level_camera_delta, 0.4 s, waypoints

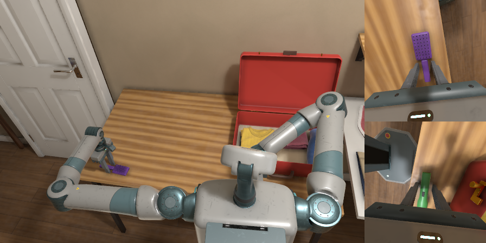R 190 1274 758, 0 100 0, 11 0 99, 46. L -525 1276 944, 0 100 0, -33 0 -95, 41. Base. Camera 2050, -8 72 69, 99 11 0

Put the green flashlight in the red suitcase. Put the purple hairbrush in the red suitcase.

R500500500500500500490 L500500500500500500490
